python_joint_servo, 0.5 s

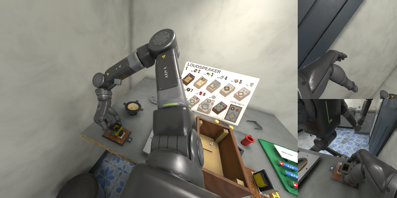R joints -27 128 9 107 -16 77 105, 289 -296 47, -60 -1 -80, 0 100 -2, 21, tips 14 20 124, 15 69 125, 6 45 62, -10 43 56, -22 41 51. L joints 41 16 15 131 -111 73 -118, 452 150 289, 18 -98 -7, -93 -15 -34, 96, tips 15 12 123, 21 -106 124, 4 -106 125, -13 -107 122, -28 -104 102. Torso joints 201. Base. Head -68 35. Camera 95 -83 438, 23 -76 -61, -92 -37 13
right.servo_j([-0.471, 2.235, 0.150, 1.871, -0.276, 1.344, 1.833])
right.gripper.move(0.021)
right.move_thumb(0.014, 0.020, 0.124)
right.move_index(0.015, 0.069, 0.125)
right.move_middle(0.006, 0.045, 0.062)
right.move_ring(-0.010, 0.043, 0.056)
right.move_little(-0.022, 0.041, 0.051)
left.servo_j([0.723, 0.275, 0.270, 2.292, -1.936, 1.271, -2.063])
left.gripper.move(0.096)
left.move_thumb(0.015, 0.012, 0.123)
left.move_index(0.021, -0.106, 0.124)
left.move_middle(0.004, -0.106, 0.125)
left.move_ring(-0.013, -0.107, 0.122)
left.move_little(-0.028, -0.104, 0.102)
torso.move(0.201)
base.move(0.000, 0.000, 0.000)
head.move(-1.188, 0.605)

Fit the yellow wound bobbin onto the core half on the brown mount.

right.servo_j([-0.458, 2.239, 0.150, 1.870, -0.270, 1.354, 1.839])
right.gripper.move(0.026)
right.move_thumb(0.014, 0.017, 0.125)
right.move_index(0.014, 0.072, 0.126)
right.move_little(-0.021, 0.041, 0.051)
